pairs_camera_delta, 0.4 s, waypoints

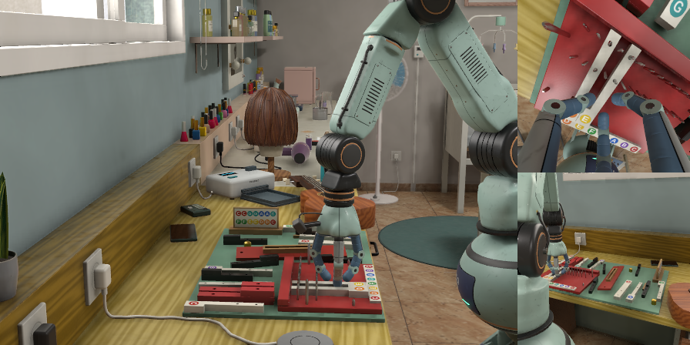R 158 209 1373, 0 98 18, 8 -18 98, 28, tips 0 -22 147, 19 11 146, -19 11 146. Base. Camera 521, -1 -98 -20

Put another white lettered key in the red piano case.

position x=-23 y=-29 z=-11 grip=+13 thumb thumb_x=+0 thumb_y=-6 thumb_z=+0 index index_x=+6 index_y=+3 index_z=+0 middle middle_x=-6 middle_y=+4 middle_z=+0
